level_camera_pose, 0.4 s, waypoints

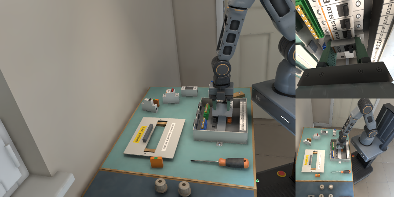R 224 620 954, 0 100 1, 95 0 -30, 44. Base. Camera 703, -8 49 87, 99 16 0
R556655489500600501595500470044 B500500500

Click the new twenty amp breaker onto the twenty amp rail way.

R556659489500600501595500470034
